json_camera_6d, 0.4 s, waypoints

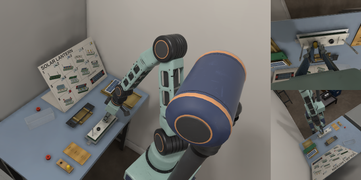R -168 160 1180, -41 57 71, -36 62 -70, 16. Base. Camera 1025, 15 -70 -70
{"arm": {"position": [-0.168, 0.160, 1.180], "rotation": [0.841, 0.540, 0.045, -0.359, 0.618, -0.699], "gripper": 0.016}, "base": [0.000, 0.000, 0.000]}

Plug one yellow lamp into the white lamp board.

{"arm": {"position": [-0.168, 0.161, 1.180], "rotation": [0.839, 0.542, 0.044, -0.358, 0.612, -0.705], "gripper": 0.032}, "base": [0.000, 0.000, 0.000]}
